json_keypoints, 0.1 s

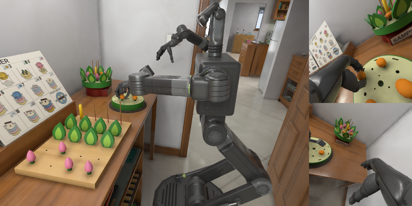R 283 -413 273, 0 0 -100, 93 -37 0, 96, tips 15 -12 123, 21 106 124, 4 106 125, -13 107 122, -28 104 102. L 514 -140 74, 24 5 -97, -94 -25 -24, 23, tips 15 -27 124, 23 -63 125, 6 -65 125, -10 -43 56, -22 -42 51. Base. Camera 186 954 536, 10 -91 -40, -99 -13 5
{"right": {"points": [282.6, -413.1, 392.6, 229.2, -391.9, 272.4, 337.2, -434.2, 272.8], "thumb": [14.9, -12.0, 123.1], "index": [21.1, 105.7, 124.2], "middle": [4.0, 106.3, 125.3], "ring": [-12.5, 106.7, 121.6], "little": [-28.1, 104.4, 102.2]}, "left": {"points": [486.0, -146.2, 190.7, 494.5, -145.4, 69.2, 534.4, -134.6, 79.5], "thumb": [14.6, -26.7, 124.3], "index": [23.5, -63.4, 124.9], "middle": [6.4, -65.1, 125.4], "ring": [-10.5, -43.1, 56.0], "little": [-22.0, -41.9, 51.0]}, "base": [0.0, 0.0, 0.000]}

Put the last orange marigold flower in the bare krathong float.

{"right": {"points": [282.6, -413.2, 392.6, 229.1, -391.9, 272.4, 337.1, -434.3, 272.8]}, "left": {"points": [485.3, -144.8, 185.8, 501.1, -143.2, 66.0, 526.7, -136.2, 72.6], "thumb": [14.7, -36.9, 122.1], "index": [23.2, -60.2, 124.0], "middle": [6.5, -58.4, 123.6], "ring": [-10.7, -43.4, 55.9], "little": [-21.2, -41.1, 51.6]}, "base": [0.0, 0.2, 0.000]}
